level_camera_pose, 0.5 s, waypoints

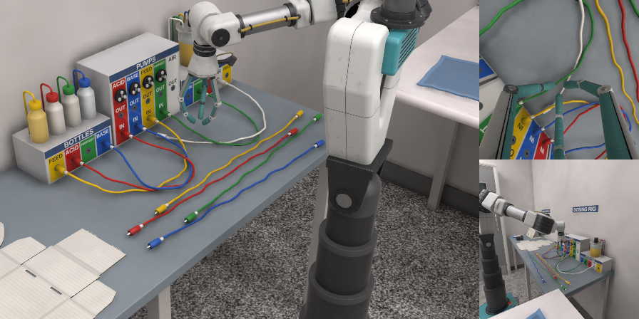R -80 946 1625, -6 100 3, -13 2 -99, 20, tips 0 -16 200, 14 8 199, -14 8 199. Base. Camera 1795, 2 55 83, 100 -3 0
R480737656494600503487502401020t500500500i500500500m500500500 B500500500

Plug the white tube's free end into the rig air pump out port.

R483739650500600500503500400020
